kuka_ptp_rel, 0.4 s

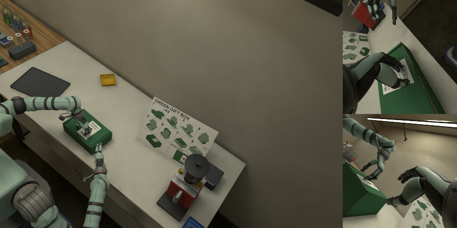R joints 1 44 -13 123 102 -15 -50, 443 -164 1001, 62 58 -53, 39 36 85, 57, tips 13 4 104, 17 74 106, 3 74 105. L joints 64 26 -44 87 101 -103 15, 487 13 962, -5 23 -97, -19 95 24, 34, tips 13 -17 105, 18 -65 106, 4 -62 106. Torso joints 281. Base. Camera -90 -716 2316, 59 24 -77, 58 -79 19

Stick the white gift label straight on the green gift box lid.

R: PTP_REL {A1 0.21, A2 -0.07, A3 -0.07, A4 -0.27, A5 0.09, A6 -0.08, A7 -0.02}
R: GRIP(57.6)
L: PTP_REL {A1 -1.60, A2 -0.10, A3 -0.11, A4 -0.39, A5 -1.55, A6 1.21, A7 -1.72}
L: GRIP(31.8)
L: SET_index({index_x -0.9, index_y 1.0, index_z 0.1})
